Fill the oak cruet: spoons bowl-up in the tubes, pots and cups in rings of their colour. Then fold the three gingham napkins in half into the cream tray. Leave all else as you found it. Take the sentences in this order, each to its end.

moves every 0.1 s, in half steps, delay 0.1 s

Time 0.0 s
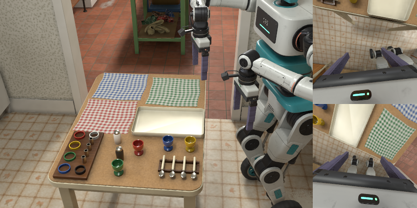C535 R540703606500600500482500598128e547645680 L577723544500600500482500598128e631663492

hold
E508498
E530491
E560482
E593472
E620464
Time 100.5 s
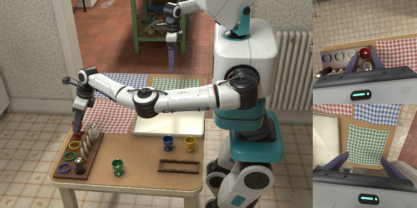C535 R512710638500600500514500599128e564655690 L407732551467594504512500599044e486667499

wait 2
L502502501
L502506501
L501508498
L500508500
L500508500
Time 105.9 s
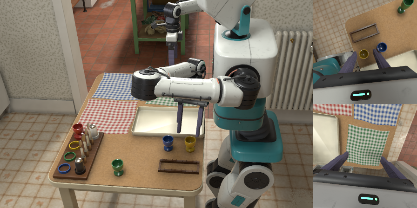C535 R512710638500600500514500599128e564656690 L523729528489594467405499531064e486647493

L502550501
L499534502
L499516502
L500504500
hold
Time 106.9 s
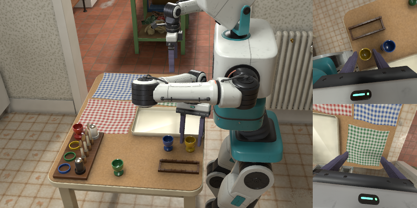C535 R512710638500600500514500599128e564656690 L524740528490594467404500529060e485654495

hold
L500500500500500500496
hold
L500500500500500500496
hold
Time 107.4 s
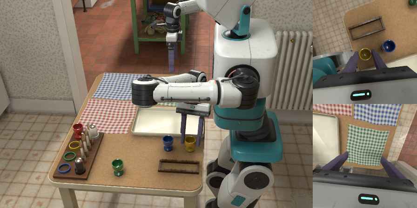C535 R512710638500600500514500599128e564656690 L524740528490594467404500529048e485654495

L500498500500500500496
hold
L500500500500500500496
hold
L500500500500500500496
hold
L500500500500500500505
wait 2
L500480500
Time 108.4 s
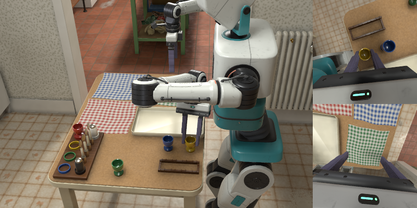C535 R512710638500600500514500599128e564656690 L524740528490594468404500529044e485654495

L500458500
L496440500
L489430500
L471432502500506500500
L451442505500512500500
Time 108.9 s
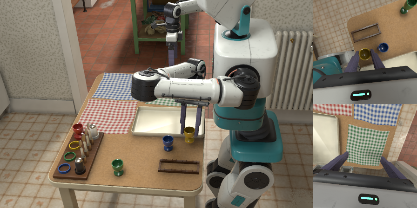C535 R512710638500600500514500599128e564656690 L521724529489594469405500531044e486644489

L440456506498516499500
L437468504497518501500
L435476504499524502500
L437484504499530502500
L435486504499534502500
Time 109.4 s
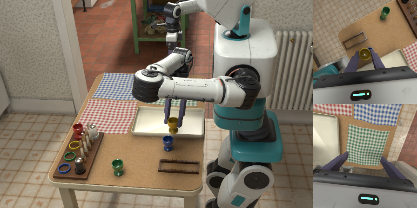C535 R512710638500600500514500599128e564656690 L504716530483594471414500551044e488640481

L433486503500534500500e509490469
L430486504502532501500
L430488504501534503500
L432486505499534502500
L432486505500534500500
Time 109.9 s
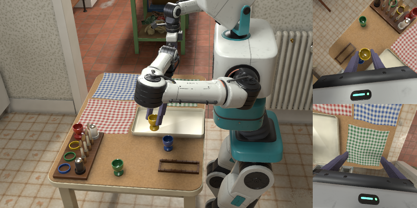C535 R512710638500600500514500599128e564656690 L484712531474594478434500575044e491639472

L432486505500534500500
L433488503499534502500
L431488502499534502500
L433488503500534500500
L433488503500534500500
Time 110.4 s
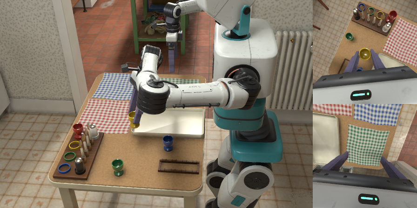C535 R512710638500600500514500599128e564656690 L465708532469594487462500592044e493640466

L433488503499534502500
L433488503501534503500
L433488503502534501500e503502491
L433488503500532500500e501500496
L433488503499532502500e500502500
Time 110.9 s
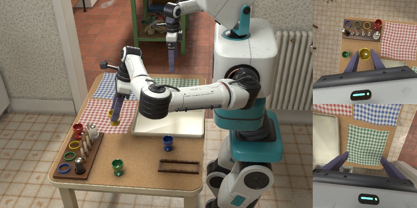C535 R512710638500600500514500599128e564655690 L446705533467594498493500600044e493641463

L433490503499532502500e499502504
L432492505499526502500e494506511
L428494505499514502500e489506524
L423498506
L421500505
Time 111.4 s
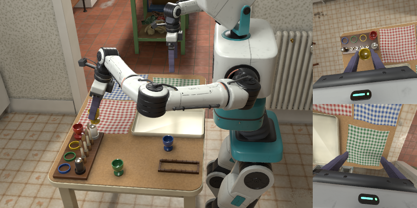C535 R512710638500600500514500599128e564656690 L426703534467594504512500599044e491643469

L421500505
L421502505501500503500
L425508506
L445534503
L469560503499500502500
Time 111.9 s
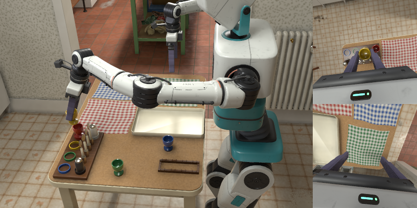C535 R512710638500600500514500599128e564656690 L406707535466594504512500599044e486647484

L487576501
L496578499
L500572500
L502562501
L502548501
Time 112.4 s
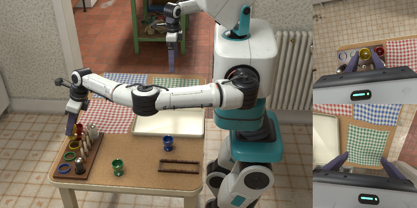C535 R512710638500600500514500599128e564656690 L404727535466594504512500599044e486657485

L502532501
L502516501
hold
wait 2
L498502499
L498506499
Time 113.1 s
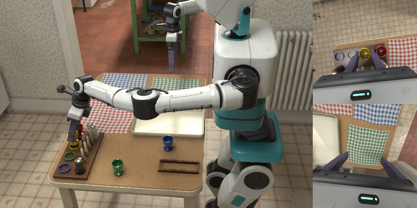C535 R512710638500600500514500599128e564656690 L404731535466594504512500599044e486659485

L500508500
L500508500
L500508500
L500510500
L500510500
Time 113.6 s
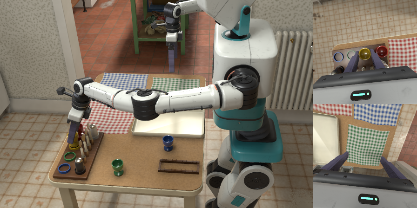C535 R512710638500600500514500599128e564656690 L404734535466594504512500599044e486660486

L500508500
L500506500
L500506500
L500504500
hold
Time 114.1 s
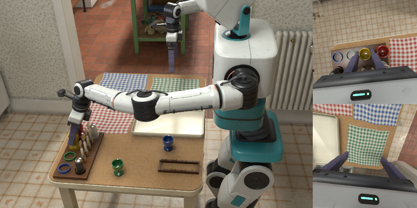C535 R512710638500600500514500599128e564656690 L404736535466594504512500599044e486661486

hold
L500500500500500500510
L500500500500500500507
hold
hold
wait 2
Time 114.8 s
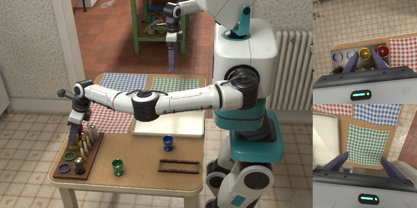C535 R512710638500600500514500599128e564656690 L404736535466594504512500599051e486661486

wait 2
L502480501
L504458501
L504436500
L507424498
L510418497
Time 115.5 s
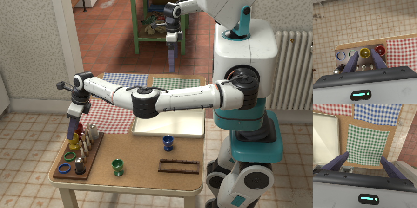C535 R512710638500600500514500599128e564656690 L405723535465594504512500599051e486655484

L517424494500500500503
L538446484
L561472473501500498507
L573490469
L576500468
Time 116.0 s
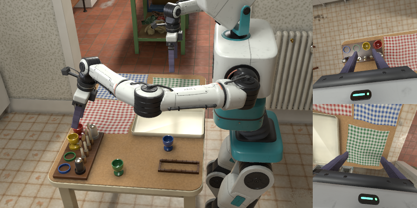C535 R512710638500600500514500599128e564656690 L418710530465594505512500599058e490647470

L575506464
L572510461499500497503e533494433
L566522454
L557532449
L552538445
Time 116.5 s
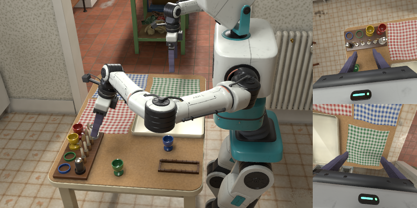C535 R512710638500600500514500599128e564655690 L437714518466594504512500599061e499648451

L551538444
L551538444
L548538445
L541546451
L536558460
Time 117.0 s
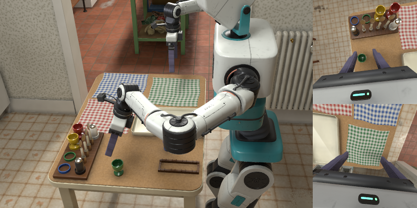C535 R512710638500600500514500599128e564655690 L450725503466594504512500599061e512653436

L521564478
L507562492
L501550498
L500534500
L500516500
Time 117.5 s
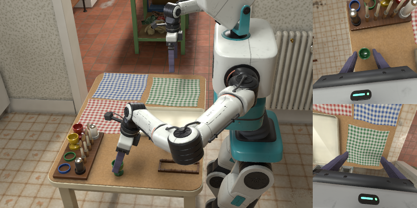C535 R512710638500600500514500599128e564655690 L453740500466594504512500599061e513659435

hold
L500500500
hold
L500500500500500500496
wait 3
L500500500500500500496
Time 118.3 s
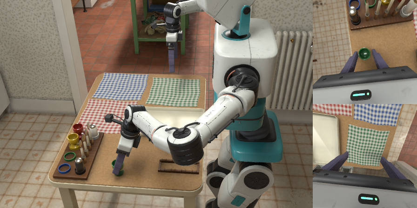C535 R512710638500600500514500599128e564655690 L453741500466594504512500599057e513659435

hold
L500500500500500500496
hold
L500500500500500500496
hold
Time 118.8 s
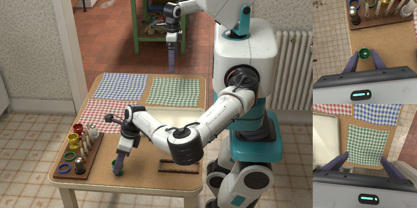C535 R512710638500600500514500599128e564655690 L453741500466594504512500599045e513659435

L500500500500500500496
hold
L500500500500500500496
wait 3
L500482500e501488496
L500460500e506480496
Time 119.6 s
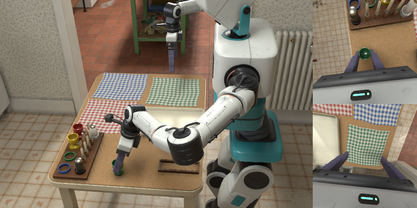C535 R512710638500600500514500599128e564656690 L453739500466594504512500599042e513658435

L497440501e507478494
L492428504e503474499
L480430514
L466436522
L458440527
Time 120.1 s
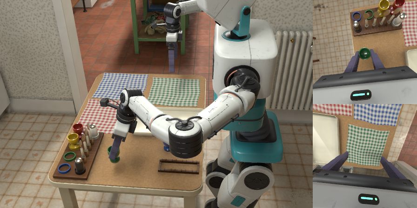C535 R512710638500600500514500599128e564656690 L449721503466594504512500599042e511651437

L453446529
L450446531
L450448531501500503500
L447454529
L441462527
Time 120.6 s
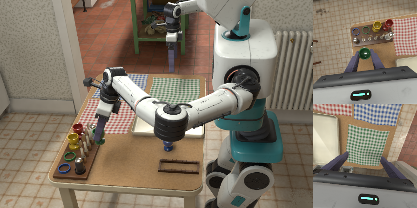C535 R512710638500600500514500599128e564656690 L435706511466594505512500599042e502646447

L432478522
L425492517
L424498517
L424500515
L424504515
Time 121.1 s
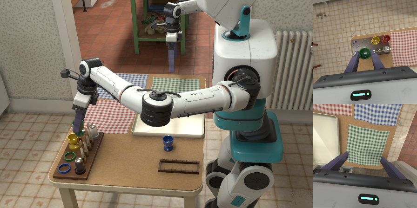C535 R512710638500600500514500599128e564656690 L415703516467594505512499599042e493645463

L427514513
L447538510
L473562505
L487574500
L496576499e496530500
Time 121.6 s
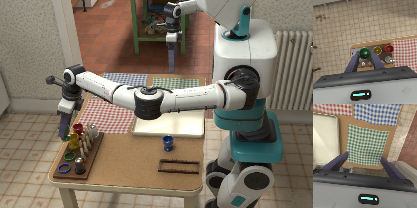C535 R512710638500600500514500599128e564656690 L403713519466594505512500599042e488650474

L500572500e498526499
L502564501
L502548501
L500530500
L502514501
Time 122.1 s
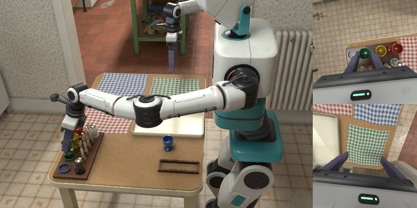C535 R512710638500600500514500599128e564655690 L403731519466594504512500599042e488658474

hold
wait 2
L498502499
L498506499
L500508500
L500508500
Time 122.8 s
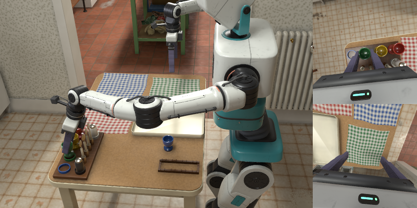C535 R512710638500600500514500599128e564655690 L403732519466594505512500599042e488659474

L500508500
L500508500
L500508500
L500508500
L500508500
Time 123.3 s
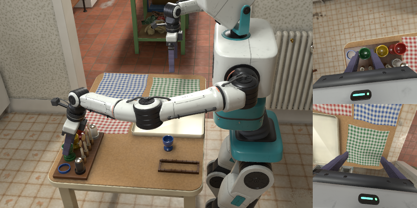C535 R512710638500600500514500599128e564655690 L403735519466594504512500599042e488660474

L500508500
L500506500
hold
hold
L500502500500500500510
L500502500500500500509
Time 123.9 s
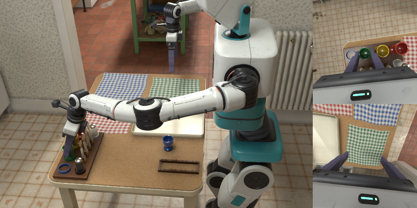C535 R512710638500600500514500599128e564655690 L403736519466594504512500599042e488661475

hold
hold
hold
hold
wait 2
L501480498
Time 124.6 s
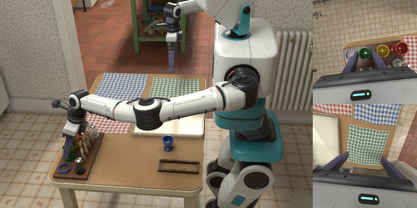C535 R512710638500600500514500599128e564655690 L403736519466594505512500599051e488661475

L503456499
L504434500
L506424500
L511418500
L517422500498500499503
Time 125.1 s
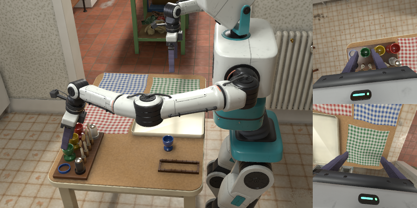C535 R512710638500600500514500599128e564655690 L404721519466594505512500599051e489652472

L539444504498494499500
L565470509501488498506
L578488508501488498500
L582498509500488500503
L583504512500486500500
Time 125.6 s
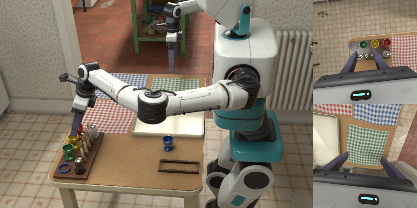C535 R512710638500600500514500599128e564655690 L419710520465594502504500600060e493647462

L583508512501486498500e516486474
L579512510501482498500e510490485
L578516509499474497500e505494493
L579518510499472497500
L581518513501472498500
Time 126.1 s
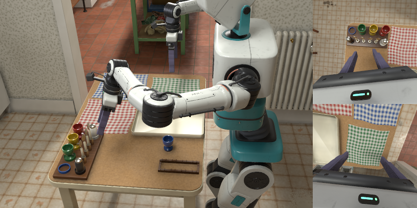C535 R512710638500600500514500599128e564656690 L442712523465594495485500599060e495644458

L581518511501472498500
L581520511501472498500
L581520511501472498500
L581520511499474497500
L581518513499474497500
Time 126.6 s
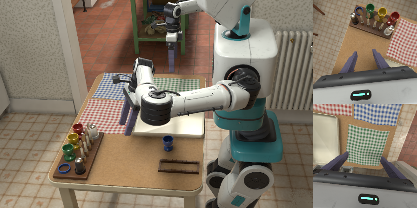C535 R512710638500600500514500599128e564656690 L465717526468594486460500592060e493645462

L581518513501472498500
L581520511501472498500
L581520511500472500503e483504545
L583518512500472500500e483506551
L581520513501474498500e485510552
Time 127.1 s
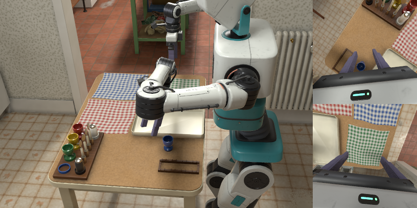C535 R512710638500600500514500599128e564655690 L487723529473594478437500578060e489647473

L567530510501476498500
L549540505501482498500
L528554504501490498500
L510560502
L502550501
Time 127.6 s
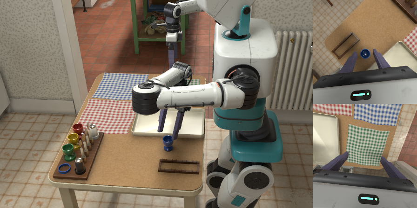C535 R512710638500600500514500599128e564656690 L502734531477594474426500567063e486655482

L499534502
L499516502
L500504500
hold
hold
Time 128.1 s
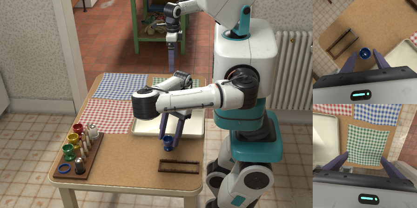C535 R512710638500600500514500599128e564656690 L502740531477594474426500567063e486658483

L500500500500500500496
hold
hold
L500500500500500500496
hold
L500500500500500500496
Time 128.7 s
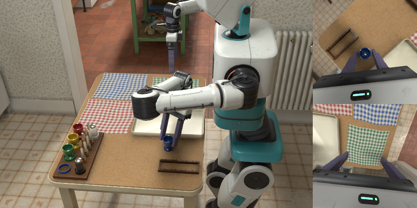C535 R512710638500600500514500599128e564656690 L502740531477594474426500567055e486658483

hold
L500500500500500500496
hold
L498500499500500500496
hold
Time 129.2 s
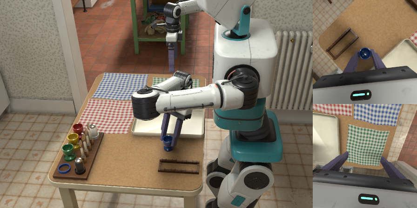C535 R512710638500600500514500599128e564656690 L501740531477594474426500567044e486658483

L500500500500500500496
hold
L500500500500500500496
hold
L500500500500500500505
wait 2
L500480500
L500458500
L496440499
L489432496500502500500
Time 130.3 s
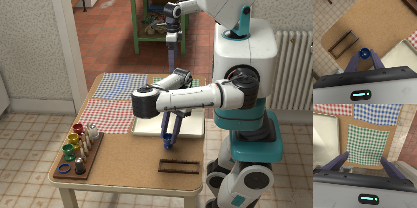C535 R512710638500600500514500599128e564656690 L501734531478594475426500567043e486653481

L470442489500512500500
L451458484498522499500
L437468479497526501500
L430472476499528502500
L428472476500530500500
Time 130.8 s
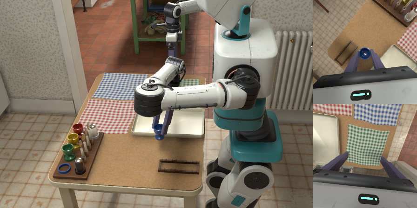C535 R512710638500600500514500599128e564656690 L489721527473594478438501579043e491646468

L428472476500530500500
L427474477499528502500
L428476476499528502500
L428478476500530500500
L429478474500530500500e525496462
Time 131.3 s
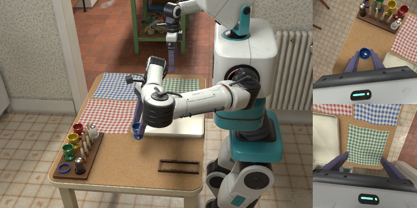C535 R512710638500600500514500599128e564656690 L471714521469594486460500591043e497644456

L429478474499528502500e523494468
L429480474499528502500e518500475
L429480474499528502500e517500477
L431480474499530502500
L430478476500530500500
